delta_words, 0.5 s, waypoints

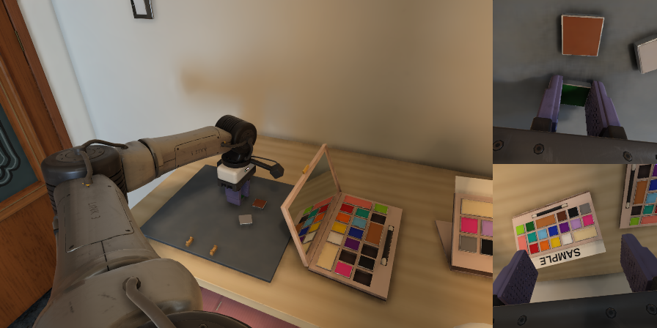R 420 202 364, 0 100 0, -91 0 41, 94. L -34 484 608, 0 100 0, -50 0 -86, 29. Base. Camera 1290, -1 54 84, 100 3 0

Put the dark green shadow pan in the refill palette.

L right 4 up 38 near 2 close 29 B500500500
